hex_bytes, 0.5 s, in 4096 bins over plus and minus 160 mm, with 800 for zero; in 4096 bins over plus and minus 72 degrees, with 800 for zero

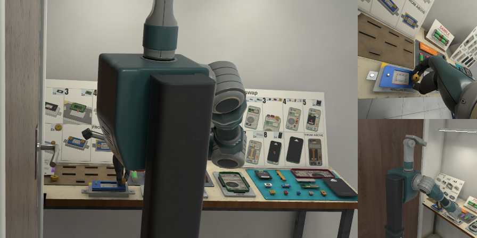R -118 724 1670, 2 100 3, 21 -3 98, 20, tips 14 28 124, 24 64 126, 6 63 125, -10 43 56, -22 41 51. Base. Camera 768, 3 29 96, 100 -9 0

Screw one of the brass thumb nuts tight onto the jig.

7EE7ED80480683717CB4F8097CB80680183C8048028298028017E78277FB7FF81D800800800
